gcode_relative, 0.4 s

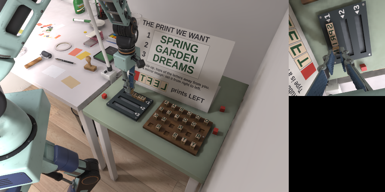R 386 299 62, 0 0 -100, -71 -70 0, 17. Base. Camera 316 -364 673, 14 69 -71, 98 -21 -1

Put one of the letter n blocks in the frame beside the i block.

G91 G1 X0.9 Y-0.9 Z-16.0 A0.0 B0.0 C0.0 S0.2
